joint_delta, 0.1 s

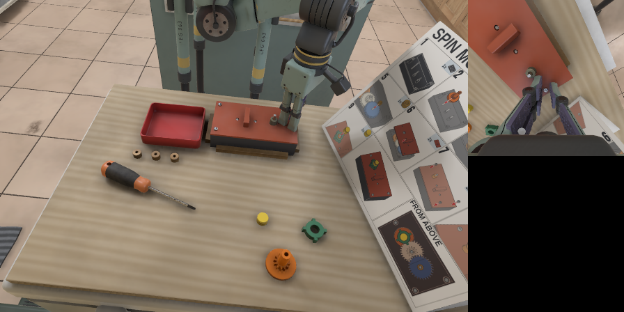R joints -98 106 69 117 65 101 -82, 544 227 79, 0 0 -100, -85 53 0, 14. Torso joints 563. Base. Camera 1032 135 516, -63 -3 -78, -14 99 7

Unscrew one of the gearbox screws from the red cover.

R500490494500505511804500
